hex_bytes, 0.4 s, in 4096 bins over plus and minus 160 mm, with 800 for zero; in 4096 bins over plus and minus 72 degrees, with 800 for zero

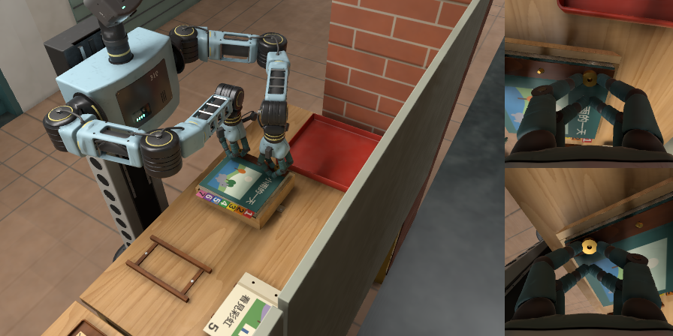R -99 957 1009, 0 100 0, 56 0 -83, 15, tips 19 -15 130, 19 17 131, -19 6 127, -19 -6 128. L 24 957 926, -1 100 -1, 89 1 -45, 15, tips 19 17 130, 19 -15 131, -19 -5 128, -19 7 128. Base. Camera 1048, -3 71 70, 100 5 0

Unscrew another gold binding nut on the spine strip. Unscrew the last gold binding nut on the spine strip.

8598C08007FF7FB24CFEA8008008008008008008008008008008008008598BE8017FD7FE24BFE6800800800800800800800800800800800800800800800
